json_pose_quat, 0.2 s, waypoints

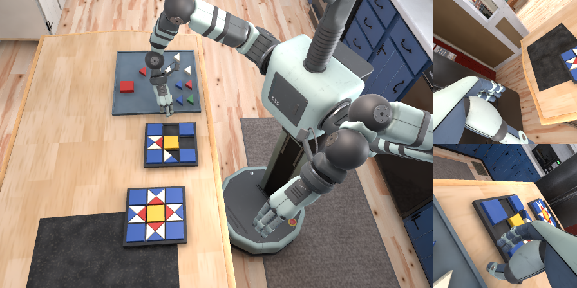R 390 -347 51, 0 -2 -100, 25 97 -2, 27, tips 13 20 104, 20 60 105, 5 59 105, -9 34 56. L 474 281 412, -1 1 -100, -100 0 1, 81, tips 13 10 103, 18 -89 104, 3 -89 105, -11 -90 102. Base. Camera 760 390 1021, -38 -42 -82, -82 57 8
{"right": {"position": [0.390, -0.347, 0.051], "rotation": [0.000, -0.126, -0.992, 0.008], "gripper": 0.027, "thumb": [0.013, 0.020, 0.104], "index": [0.020, 0.060, 0.105], "middle": [0.005, 0.059, 0.105], "ring": [-0.009, 0.034, 0.056]}, "left": {"position": [0.474, 0.281, 0.412], "rotation": [0.000, 0.707, -0.708, -0.004], "gripper": 0.081, "thumb": [0.013, 0.010, 0.103], "index": [0.018, -0.089, 0.104], "middle": [0.003, -0.089, 0.105], "ring": [-0.011, -0.090, 0.102]}, "base": [0.000, 0.000, 0.000]}

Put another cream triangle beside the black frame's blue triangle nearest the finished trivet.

{"right": {"position": [0.362, -0.388, 0.051], "rotation": [0.001, -0.284, -0.959, 0.005], "gripper": 0.028, "thumb": [0.012, 0.019, 0.105], "middle": [0.005, 0.058, 0.105], "ring": [-0.009, 0.034, 0.055]}, "left": {"position": [0.473, 0.283, 0.418], "rotation": [0.000, 0.707, -0.707, 0.000]}, "base": [0.000, 0.000, 0.001]}
